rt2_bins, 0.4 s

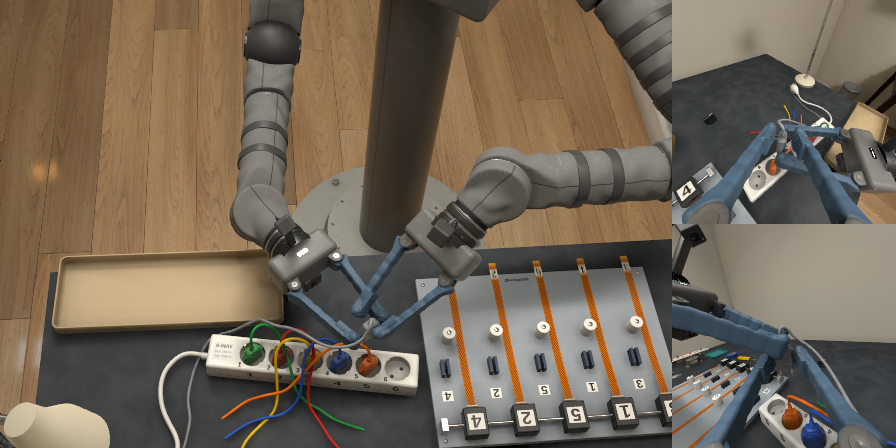R 613 270 160, 29 95 4, 96 -29 0, 34. L 610 279 191, 81 -25 -53, -29 -96 0, 26. Camera 1077 498 1248, -45 -28 -85, -55 83 3

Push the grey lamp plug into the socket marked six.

0 128 128 128 128 128 128 205 128 128 128 128 128 126 255
